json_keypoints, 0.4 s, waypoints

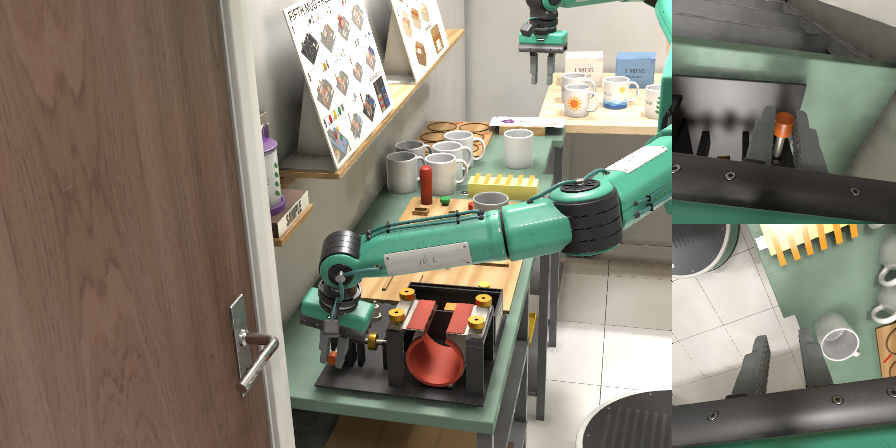R 454 -328 285, 0 -1 -100, 100 -8 0, 28. L 610 710 64, 21 -12 -97, 98 8 20, 16. Base. Camera 69 1851 849, 38 -84 -39, -92 -38 -7
{"right": {"points": [453.6, -327.5, 405.4, 430.2, -326.4, 285.3, 477.7, -330.4, 285.5]}, "left": {"points": [584.9, 725.3, 180.3, 628.1, 711.8, 67.7, 592.5, 708.9, 60.3]}, "base": [0.0, 0.0, 0.000]}

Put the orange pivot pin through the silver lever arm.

{"right": {"points": [453.8, -327.8, 405.1, 430.8, -326.0, 284.9, 478.3, -330.1, 285.2]}, "left": {"points": [586.9, 725.0, 179.6, 621.6, 709.3, 65.4, 601.6, 707.7, 61.4]}, "base": [0.0, -0.8, -0.001]}
